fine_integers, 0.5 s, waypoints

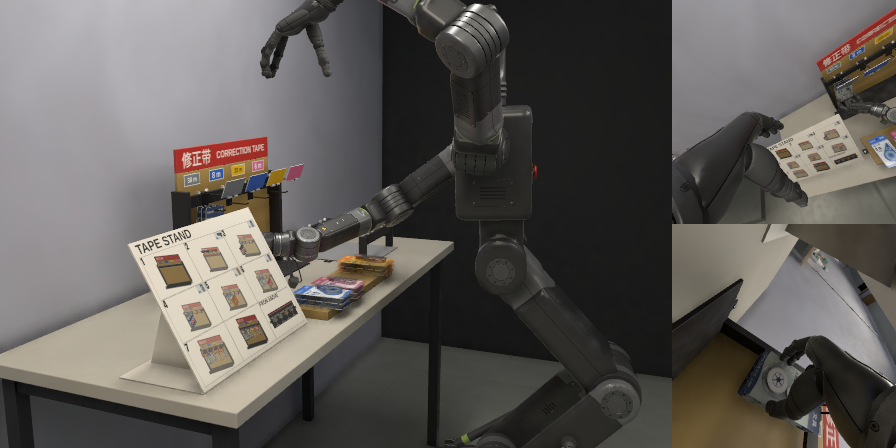R 672 108 132, 99 -15 3, 15 99 5, 65, tips 15 6 125, 24 86 125, 6 86 126, -10 40 62, -22 40 55. L 370 365 567, 0 0 -100, -100 0 0, 96, tips 15 12 123, 21 -106 124, 4 -106 125, -13 -107 122, -28 -104 102. Base. Camera -78 1749 542, 26 -95 -19, -97 -26 -1
67199,10834,13182,1547,15353,-764,6490,1510,639,12454,2396,8617,12545,629,8640,12552,-1031,4008,6192,-2219,4050,5465,37011,36533,56694,22191,-22176,21,9600,1501,1197,12309,2111,-10565,12424,400,-10618,12530,-1256,-10691,12154,-2816,-10436,10223,0,0,0

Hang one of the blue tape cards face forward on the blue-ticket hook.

61977,11661,15619,1569,18528,-836,6780,1510,508,12456,2395,8815,12544,629,8812,12554,-1029,3998,6602,-2162,3965,5863,37002,36517,56701,22197,-22183,22,9600,1500,1197,12309,2112,-10565,12424,400,-10618,12530,-1257,-10691,12154,-2817,-10436,10223,13,4,-2
